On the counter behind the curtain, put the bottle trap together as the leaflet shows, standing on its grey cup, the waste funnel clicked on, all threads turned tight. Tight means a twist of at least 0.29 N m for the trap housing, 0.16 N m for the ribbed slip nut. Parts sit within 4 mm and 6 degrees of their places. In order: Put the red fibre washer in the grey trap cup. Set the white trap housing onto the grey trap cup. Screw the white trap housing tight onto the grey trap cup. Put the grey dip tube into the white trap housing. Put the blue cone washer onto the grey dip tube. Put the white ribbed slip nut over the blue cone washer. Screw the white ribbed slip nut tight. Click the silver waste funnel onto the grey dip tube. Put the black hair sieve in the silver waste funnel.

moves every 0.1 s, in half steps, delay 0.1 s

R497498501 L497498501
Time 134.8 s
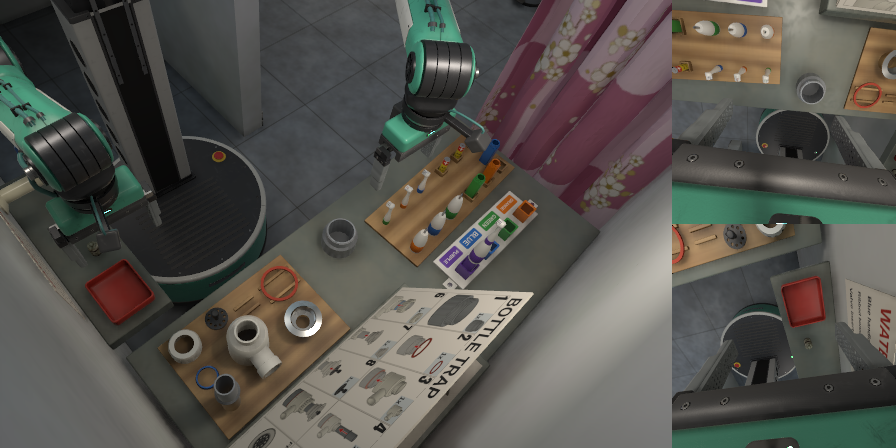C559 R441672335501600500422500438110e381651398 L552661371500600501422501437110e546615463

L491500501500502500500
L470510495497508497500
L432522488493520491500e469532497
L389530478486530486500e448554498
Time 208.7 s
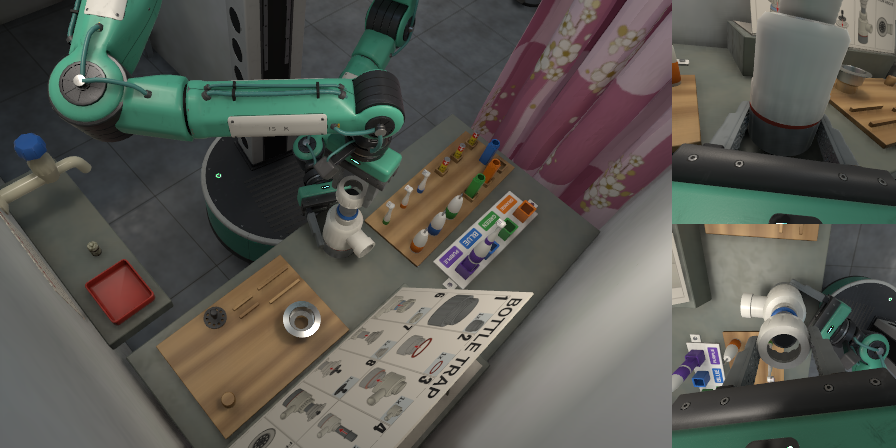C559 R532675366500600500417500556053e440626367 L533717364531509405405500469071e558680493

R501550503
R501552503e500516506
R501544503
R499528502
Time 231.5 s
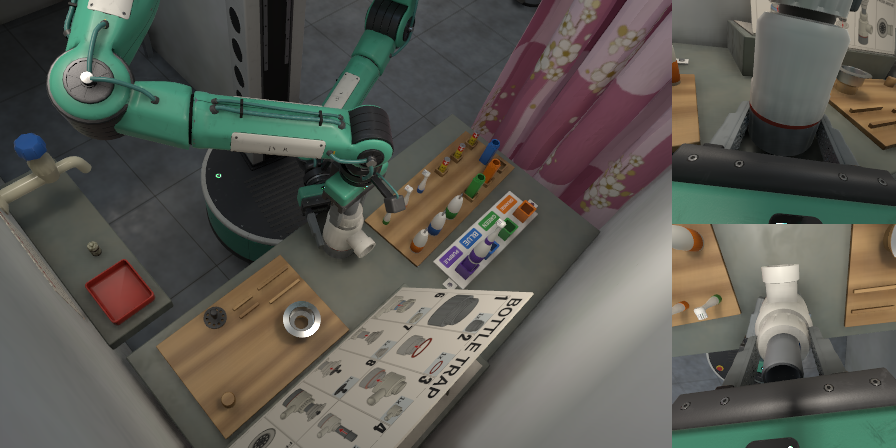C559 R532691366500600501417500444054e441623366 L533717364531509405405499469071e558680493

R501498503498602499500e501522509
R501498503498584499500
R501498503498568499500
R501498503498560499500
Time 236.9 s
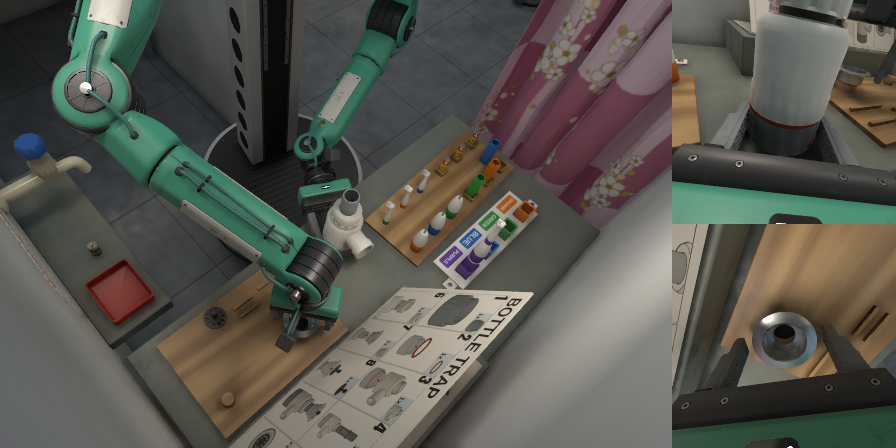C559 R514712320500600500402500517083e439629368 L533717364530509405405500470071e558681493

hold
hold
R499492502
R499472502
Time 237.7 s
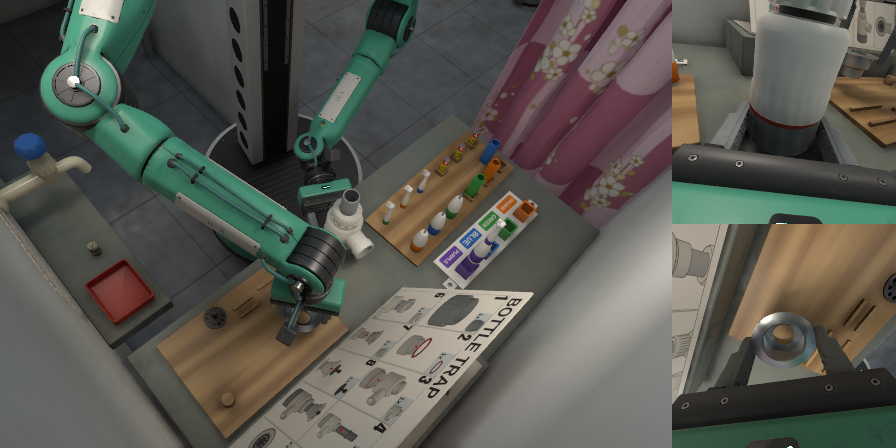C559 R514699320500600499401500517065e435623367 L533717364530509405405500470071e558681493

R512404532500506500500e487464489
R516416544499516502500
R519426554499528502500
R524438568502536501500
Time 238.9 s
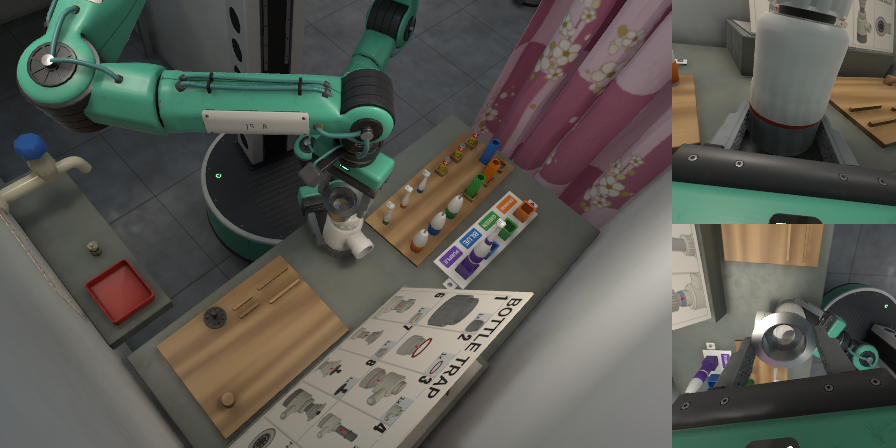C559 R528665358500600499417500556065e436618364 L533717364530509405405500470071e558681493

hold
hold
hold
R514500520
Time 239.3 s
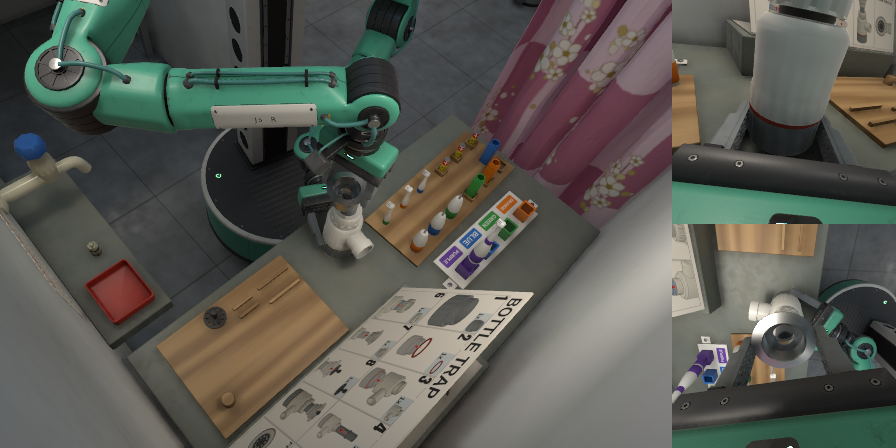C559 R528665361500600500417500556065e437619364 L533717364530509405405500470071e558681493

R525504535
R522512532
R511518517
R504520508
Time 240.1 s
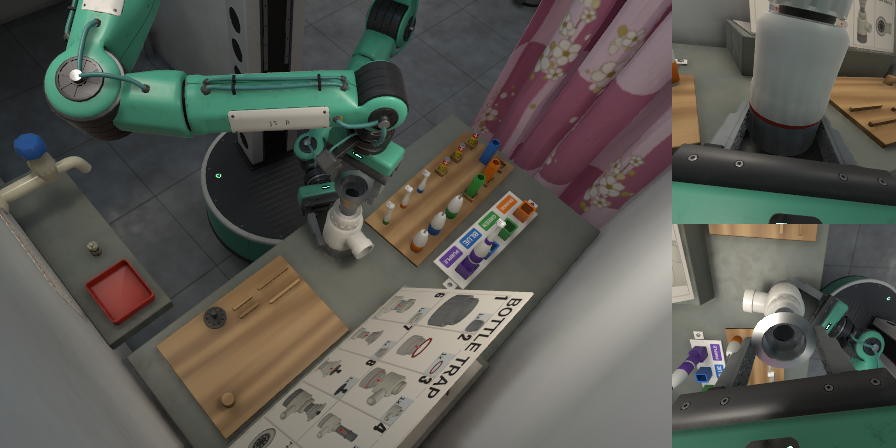C559 R532671366500600500417500556065e441623365 L533717364530509405405500470071e558681493

R501512503
R501516503
R499520502
R501522503
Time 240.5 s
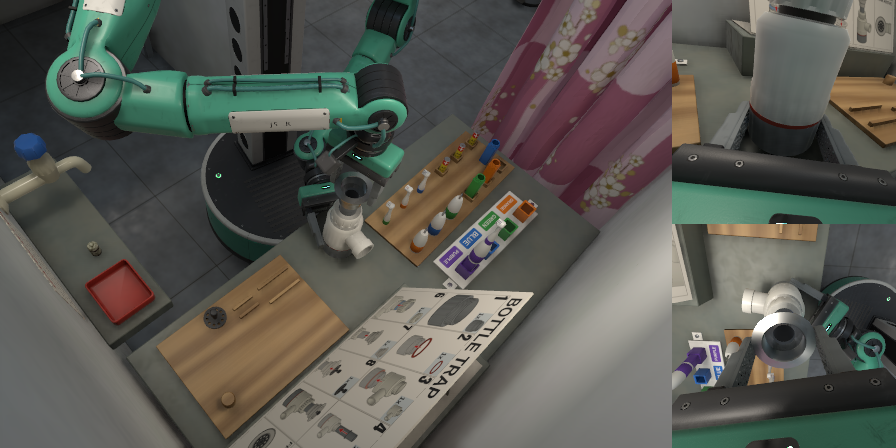C559 R532672366499600500417500556065e441623365 L533717364530509405405500470071e558681493

R501524503
hold
R499524504
hold
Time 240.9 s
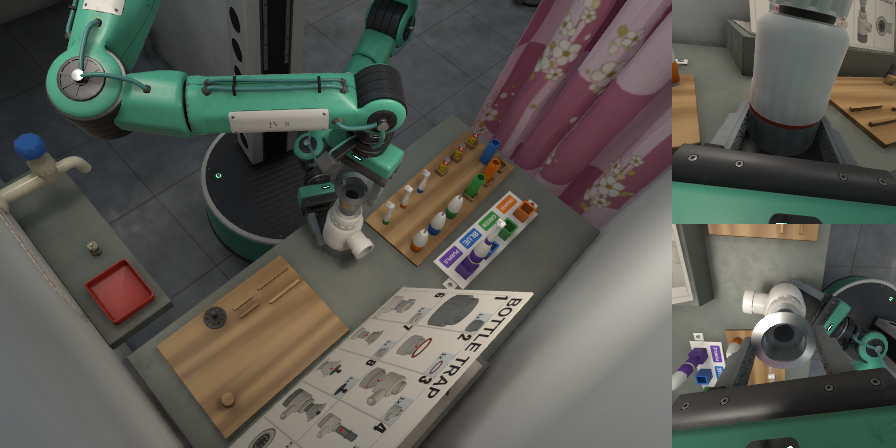C559 R532672366500600499417500557065e441623365 L533717364530509405405500470071e558681493

hold
R500512504
R500504504
R500498504
R500496504
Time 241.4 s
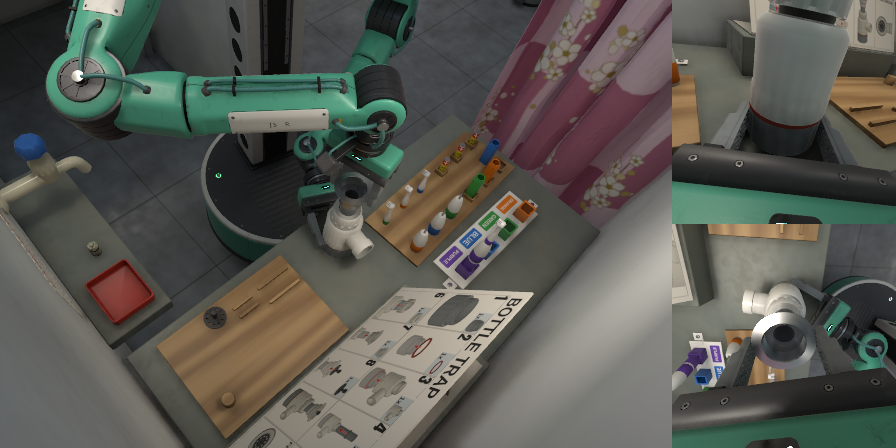C559 R532672366500600499417500556065e441623365 L533717364530509405405500470071e558681493

hold
hold
hold
R499496502500500500517
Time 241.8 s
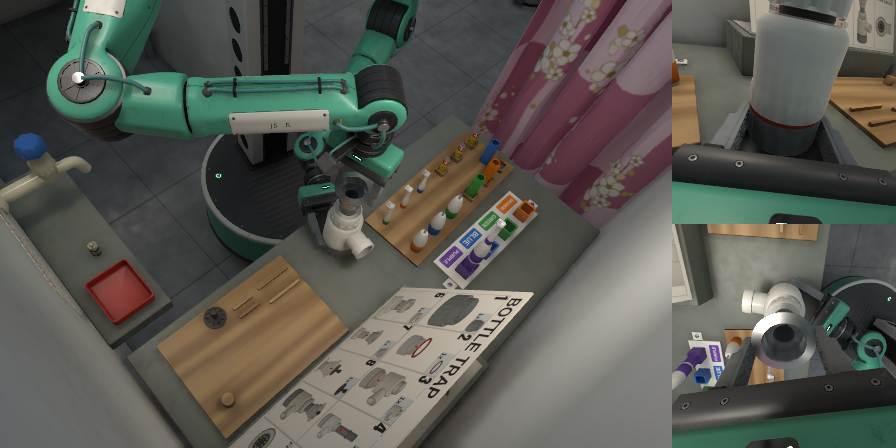C559 R532672366500600500417500556065e441623365 L533717364530509405405500470071e558681493

hold
hold
hold
R501494503
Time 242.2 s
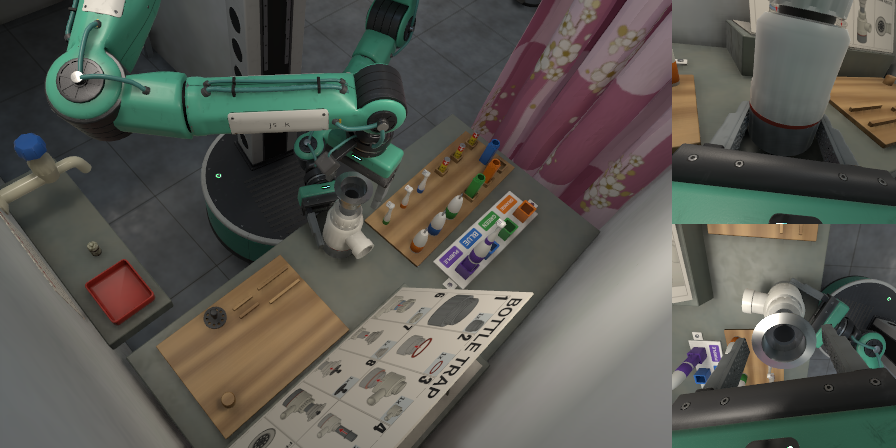C559 R532672366500600500417500556082e440623365 L533717364530509405405500470071e558681493

R499474502
R491456497
R466472477
R443504458500500500460e441482504
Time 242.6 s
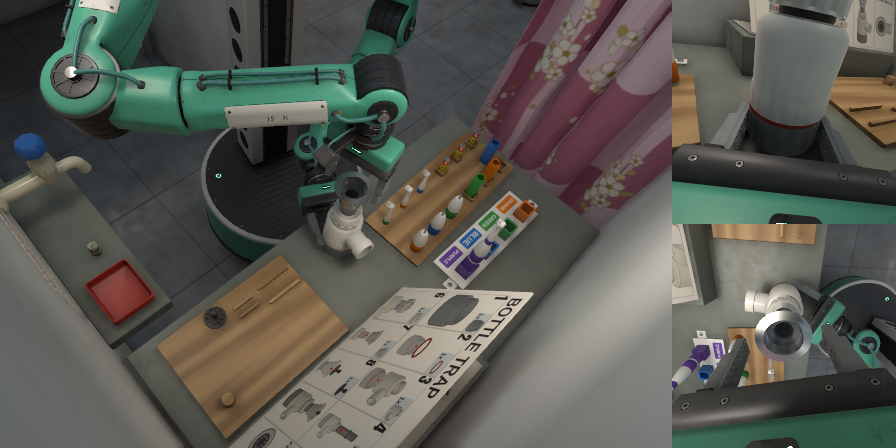C559 R529666363500600500417500556082e437621365 L533717364530509405405500470071e558681493

R430532448500500500460
R430546448500500500460
R431552451500500500473
R431552449500500500500
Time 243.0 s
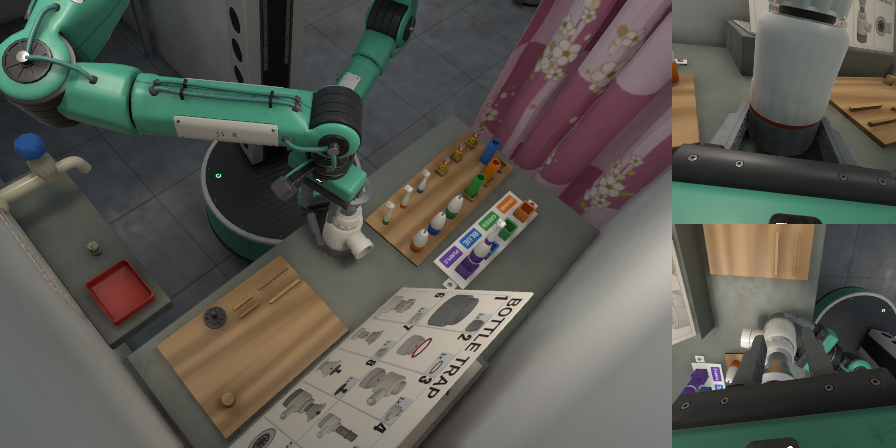C559 R514675352500600500417500556032e423619368 L533717364530509405405500470071e558681493

R431552449
R430552448
R431550449e460492515
R431552449
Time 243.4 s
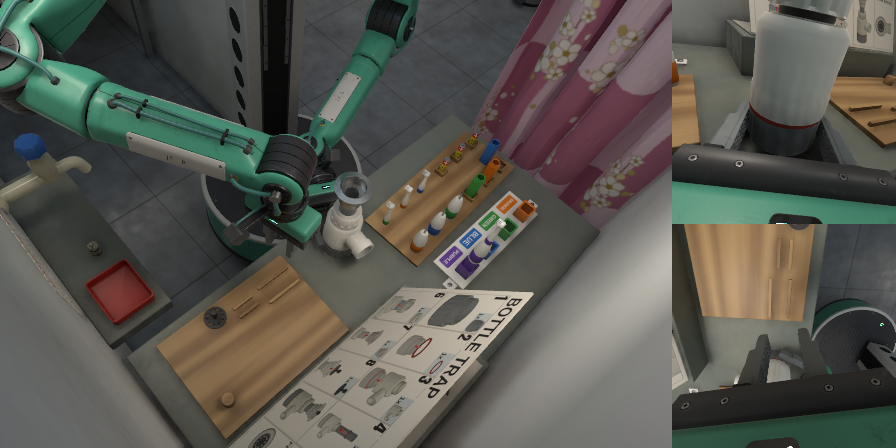C559 R499687340500600500417500556032e413619372 L533717364530509405405500470071e559681493

R431552449
R431552451
R431550451500500500500
R434548454
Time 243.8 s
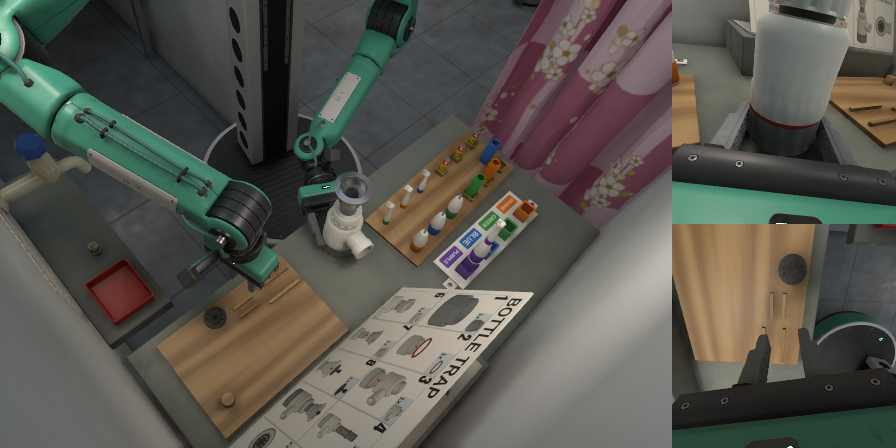C559 R484698329500600500417500556032e407619376 L533717364530509405405500470071e559681493

R446538461
R463526473
R485510488
R496500499
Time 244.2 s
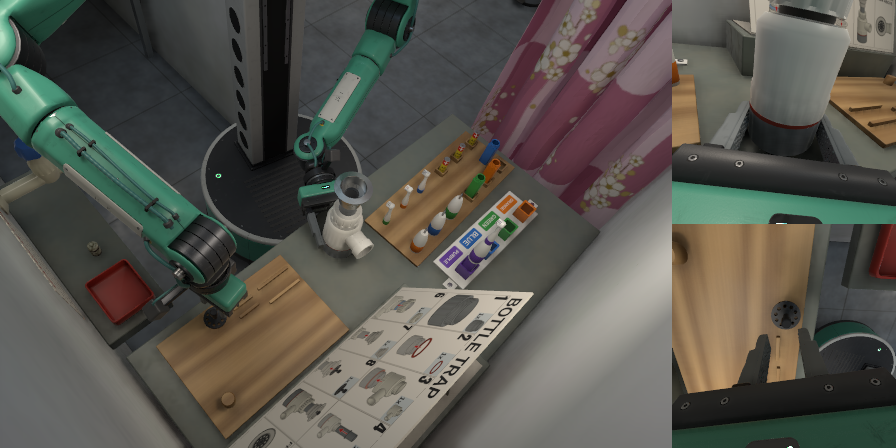C559 R475705322500600500417500556032e406620377 L533717364530509405405500470071e559681493

hold
hold
R497518503
R495536502
R497540503
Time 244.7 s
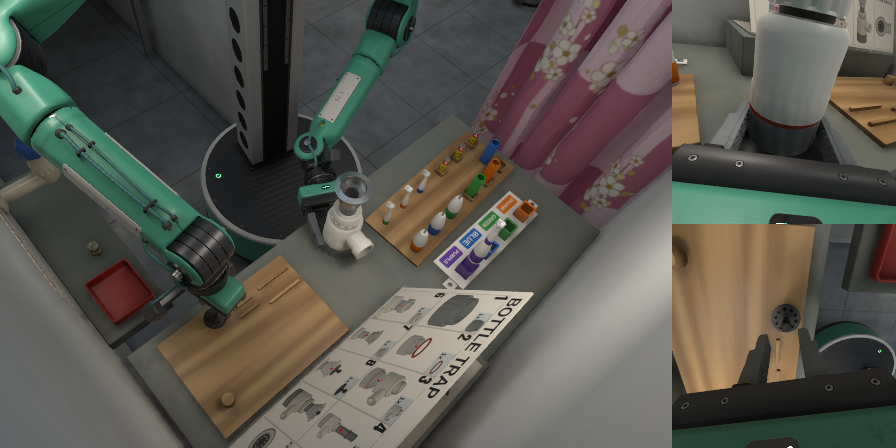C559 R475708322500600500417500556032e407622377 L533717364530509405405500470071e559681493

R499532502
R501518503
hold
hold
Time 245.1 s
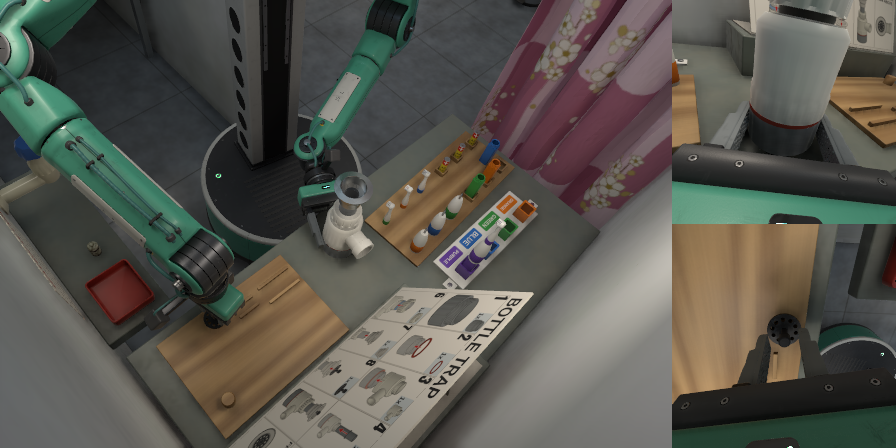C559 R475714322500600500417500556032e408624377 L533717364530509405405500470071e559681493

hold
R499498502
hold
R499498502
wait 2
R499498502500500500478
hold
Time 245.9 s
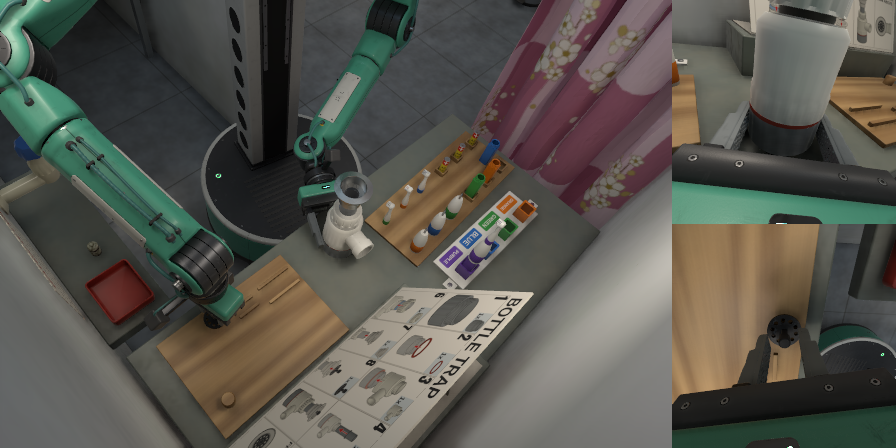C559 R474714322500600500417500556021e408624377 L533717364530509405405500470071e559681493

R501496503
hold
R501492503e504494495
R501472503499500502497e498484495
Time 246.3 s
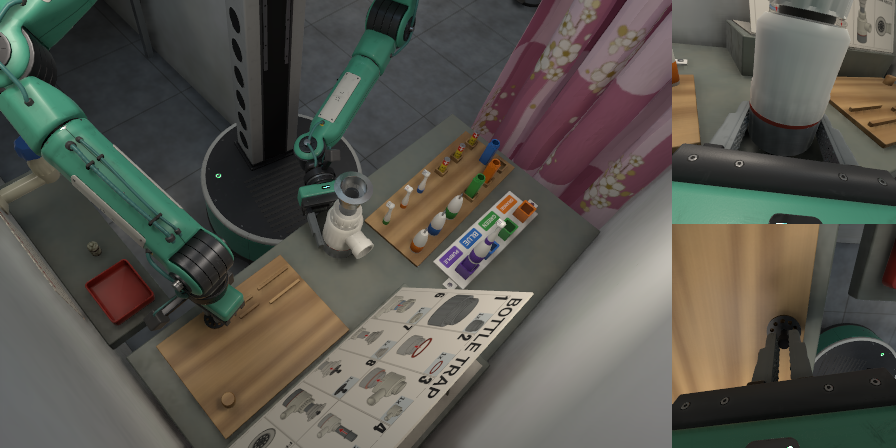C559 R474713322500600500417500556012e408623377 L533717364530509405405500470071e559681493

R504446506
R516422514500500500500
R528408521
R543410533
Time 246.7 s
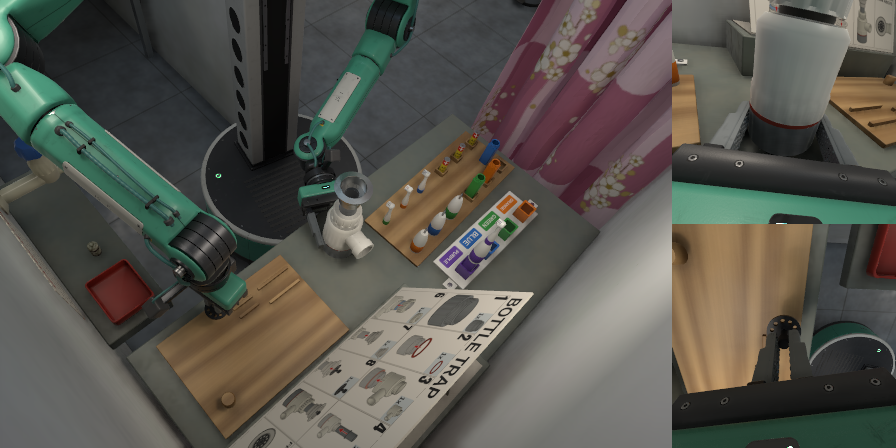C559 R477699324500600500417500556011e405618376 L533717364530509405405500470071e559681493

R555416542
R564424547
R567430548e526492482
R569432549e531490479
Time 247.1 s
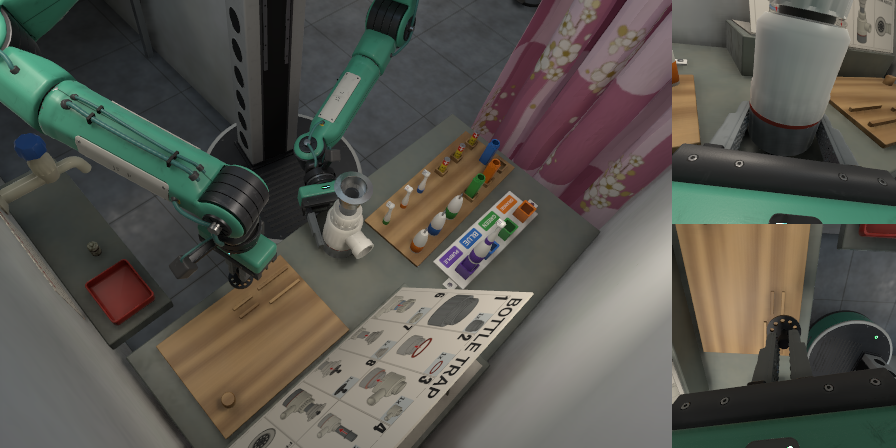C559 R490682334500600500417500556011e408615374 L533717364530509405405500470071e559681493

R567432550500500500500e535492479
R569434551
R570438554
R575444556
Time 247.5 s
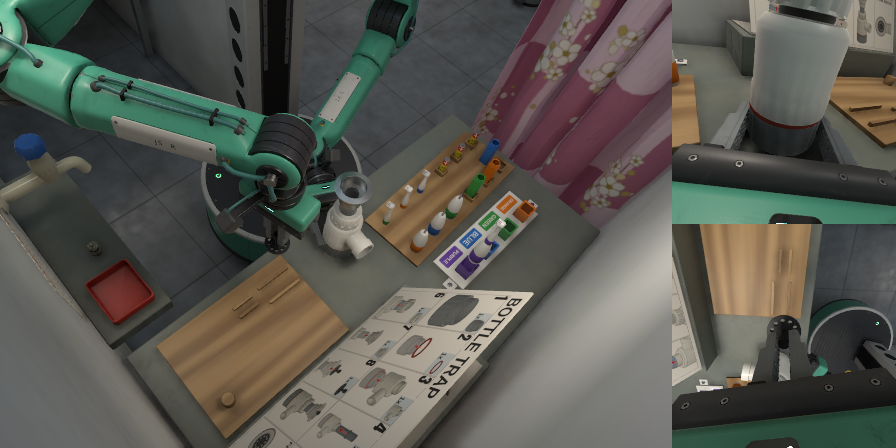C559 R505669344500600500417500556011e416614369 L533717364530509405405500470071e559681493

R578454559
R580466560
R578478559e571508481
R566488548e565506486
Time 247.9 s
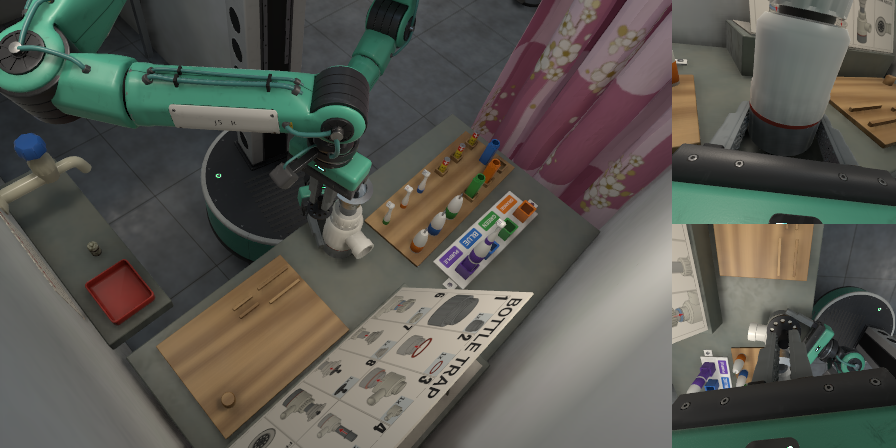C559 R522661356500600500417499556011e431616365 L533717364530509405405500470071e558681493

R548494537e546506491
R524498522
hold
hold
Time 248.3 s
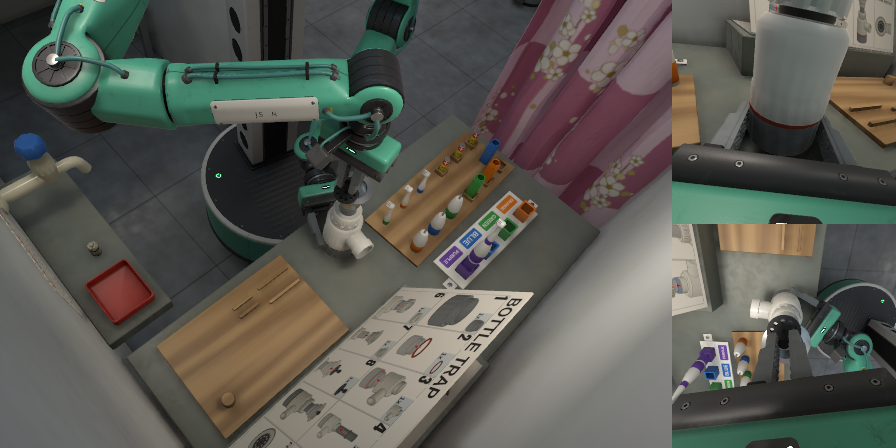C559 R528661361499600500417499556011e437617364 L533717364530509405405500470071e558681493

R511500517
R521502529498500499500
R521508529
R514514520
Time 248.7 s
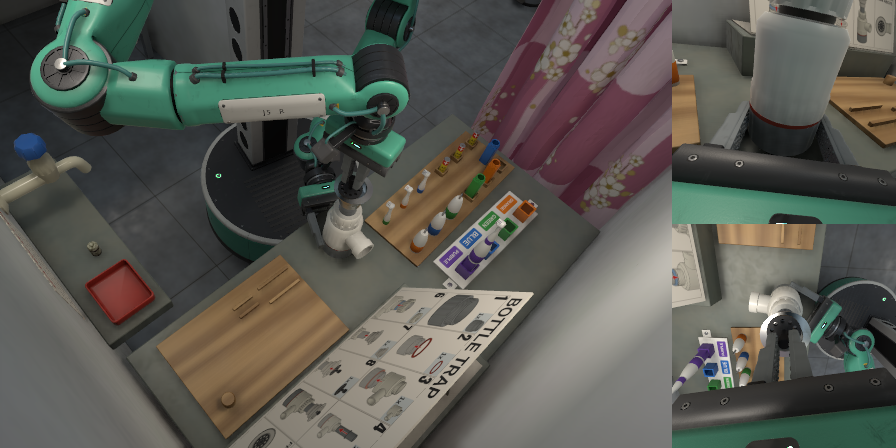C559 R531662364500600500417500556011e440618364 L533717364530509405405500470071e558681493

R507516511
R502516507
R500518504
R499520502
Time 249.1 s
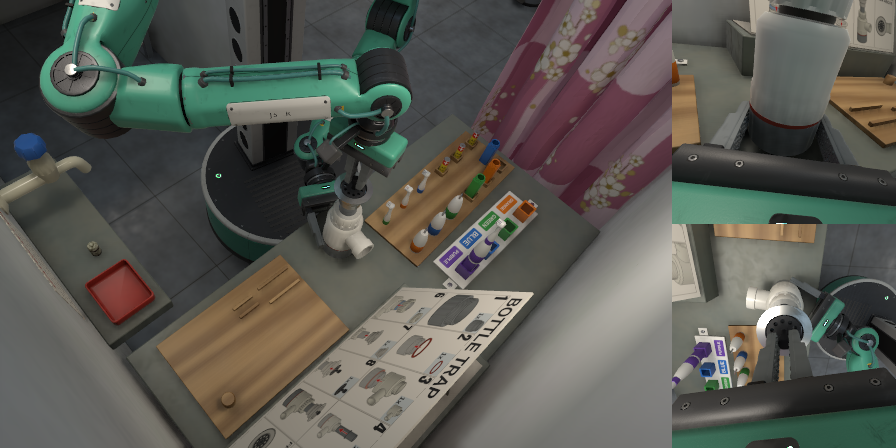C559 R532666366500600500417500556011e441620364 L533717364530509405405500470071e558681493

R501514503
R501508503500500500516
hold
hold
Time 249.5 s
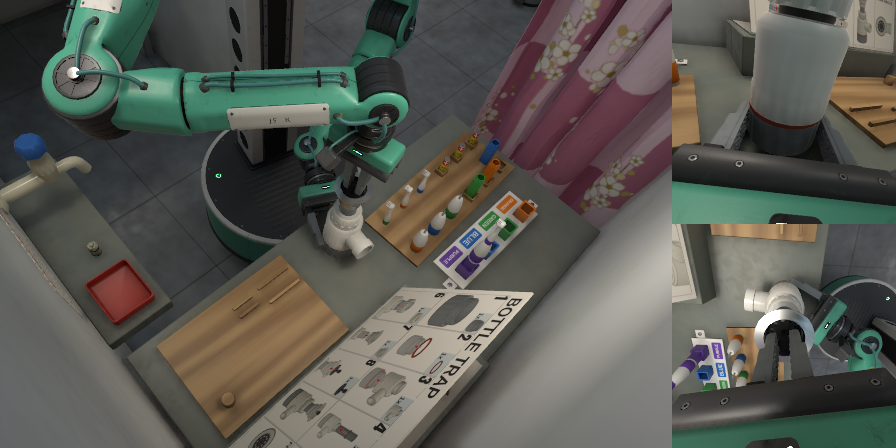C559 R532669366500600500417500556027e440621365 L533717364530509405405500470071e558681493

hold
hold
hold
L499498502500500500521
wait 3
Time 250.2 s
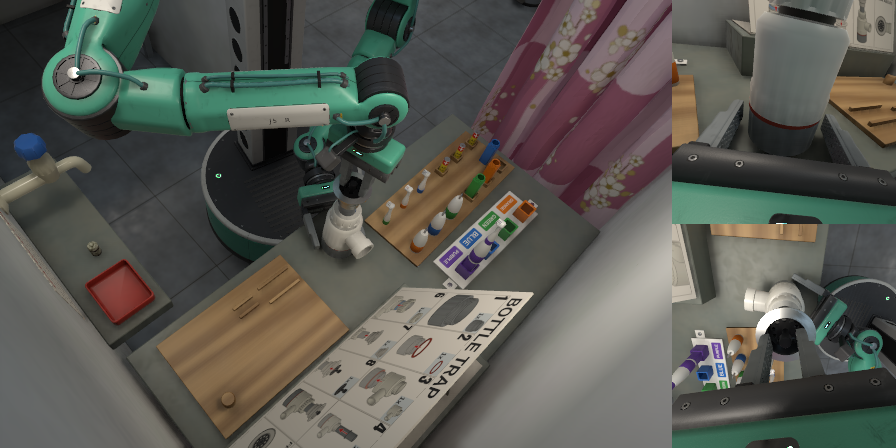C559 R532668366500600500417500556027e440621365 L533717364530510405405500470092e558681493

R499486502 L498496512
R499464502 L493494531
R483452500 L486494550
R453454493 L480492559
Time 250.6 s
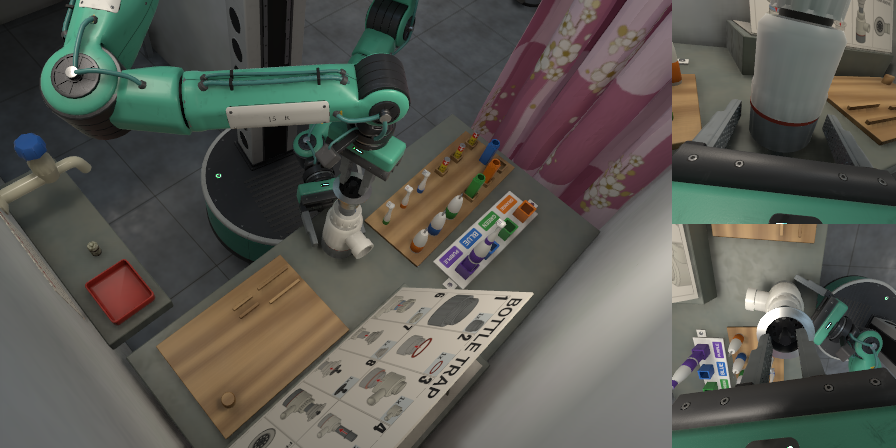C559 R532664365500600500417500556027e439619364 L531717368530510405405500470092e558682498

R427466484 L480484561
R414482479 L480468561
R423492482e424476515 L483460551
R443496487 L491460537
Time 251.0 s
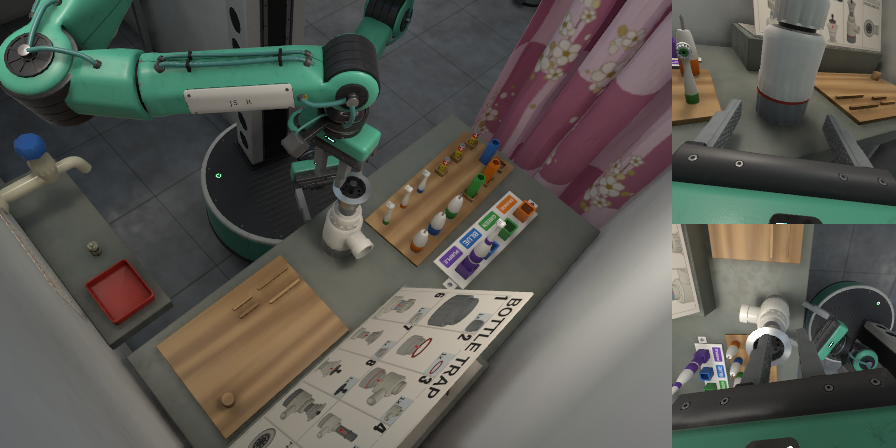C559 R516658361500600500417500556027e423614366 L527712381529510405404500470092e558684510

R468496495 L496472522
R488498498
hold
R499498502 L502498501
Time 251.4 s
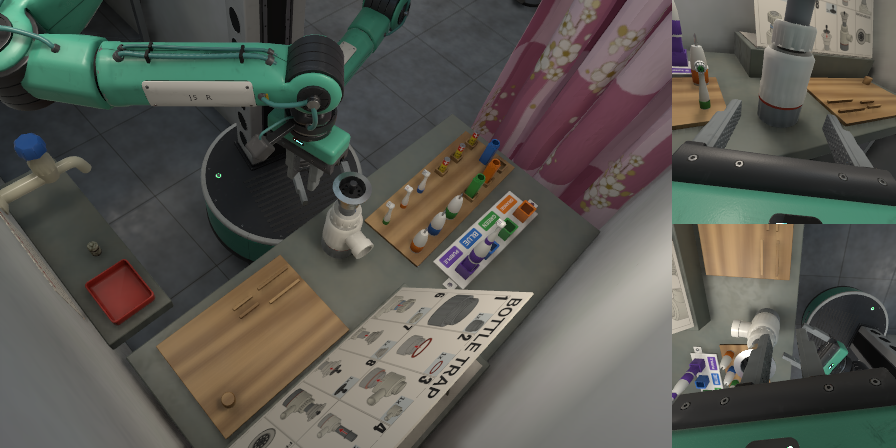C559 R510658360500600500417500556027e419613368 L526708384530510405405500470092e558684513

hold
hold
hold
R502498505
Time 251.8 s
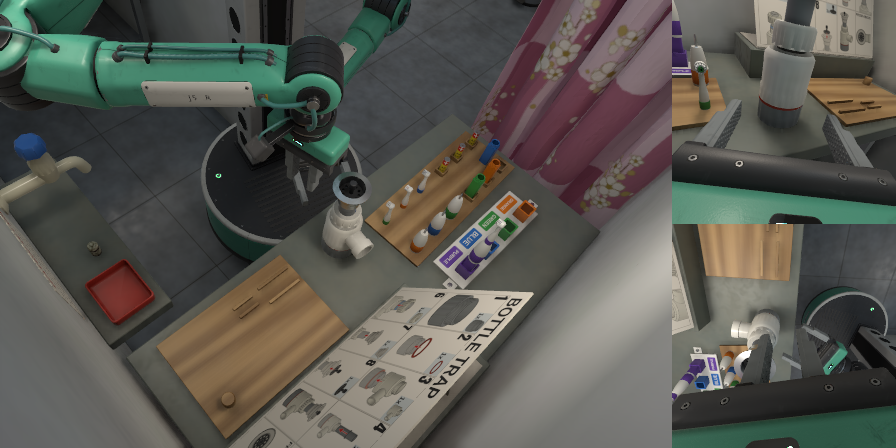C559 R510658360500600500417500556027e418613368 L526708384530510405405500470092e558684513

hold
hold
hold
hold
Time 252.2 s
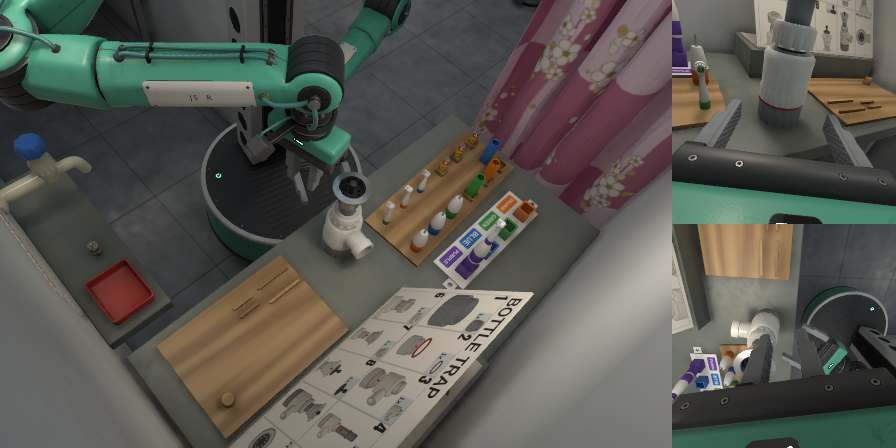C559 R510658360500600500417500556027e419613368 L526708384530510405405500470092e558684513

hold
hold
hold
hold
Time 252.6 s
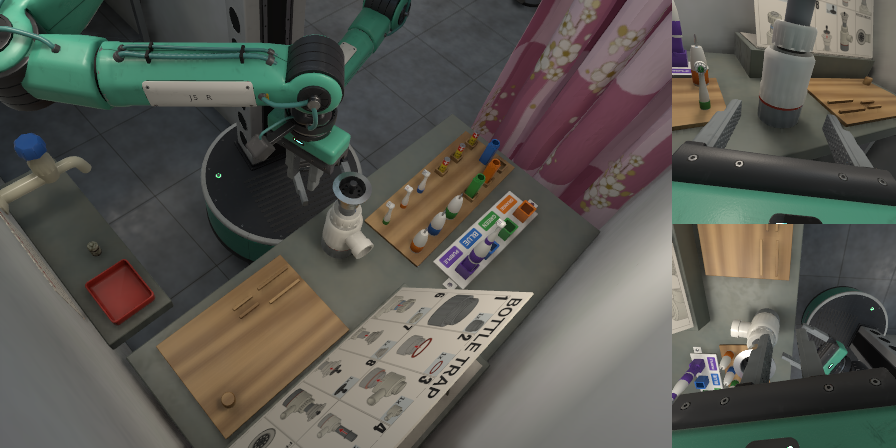C559 R510658360500600500417500556027e419613368 L526708384530510405405500470092e558684513

hold
hold
hold
hold
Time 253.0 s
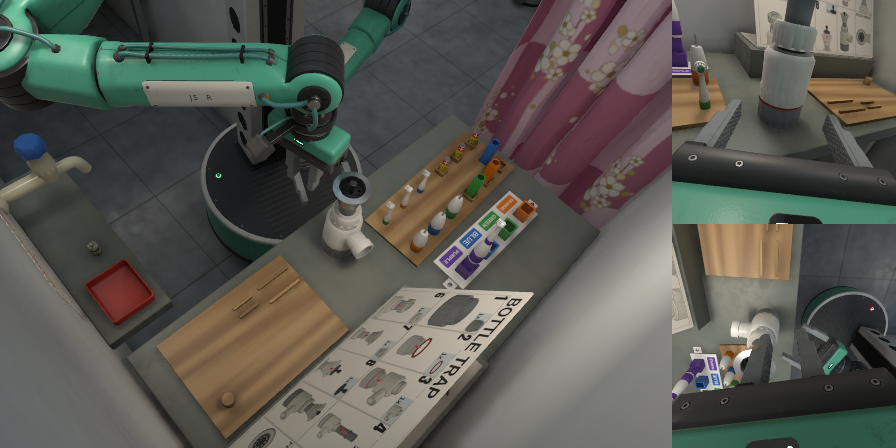C559 R510658360500600500417500556027e419613368 L526708384530510405405500470092e558684513

done
